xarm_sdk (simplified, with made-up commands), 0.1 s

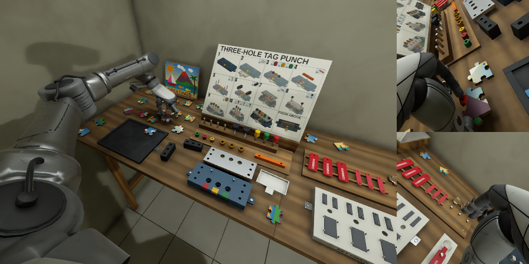R 479 -427 1049, 0 0 -100, 99 14 0, 104, tips 9 -10 133, 25 112 135, 7 113 135, -11 113 131. L 664 483 878, 0 0 -100, -14 99 0, 20, tips 15 -25 123, 18 -74 124, 7 -48 70, -11 -45 62. Base. Head 28 42. Camera 129 39 1384, 66 35 -67, 47 -88 0
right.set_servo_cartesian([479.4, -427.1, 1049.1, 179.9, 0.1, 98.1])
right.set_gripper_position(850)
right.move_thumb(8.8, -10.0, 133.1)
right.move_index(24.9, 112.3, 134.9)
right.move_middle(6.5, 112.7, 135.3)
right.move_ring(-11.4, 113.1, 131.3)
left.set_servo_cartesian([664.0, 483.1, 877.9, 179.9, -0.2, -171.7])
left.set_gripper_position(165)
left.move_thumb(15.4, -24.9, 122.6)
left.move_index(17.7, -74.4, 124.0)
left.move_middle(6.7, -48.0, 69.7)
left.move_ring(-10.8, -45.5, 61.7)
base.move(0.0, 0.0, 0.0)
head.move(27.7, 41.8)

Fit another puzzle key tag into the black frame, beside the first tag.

right.set_servo_cartesian([479.3, -427.2, 1049.1, 179.8, 0.0, 98.1])
left.set_servo_cartesian([655.5, 484.7, 877.8, 179.9, -0.3, -166.7])
left.set_gripper_position(40)
left.move_thumb(16.4, -35.7, 120.2)
left.move_index(19.4, -63.5, 119.8)
left.move_middle(6.7, -48.4, 68.3)
left.move_ring(-10.8, -46.4, 60.0)
base.move(0.0, 0.1, 0.0)
